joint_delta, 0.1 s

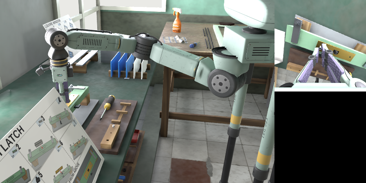R joints 41 100 -83 69 97 -101 -160, 841 -67 928, 0 0 -100, 15 -99 0, 8. Torso joints 618. Base. Camera 599 956 1419, -4 -91 -41, -100 4 1

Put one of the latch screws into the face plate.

R504502495504504505423492 B500500500
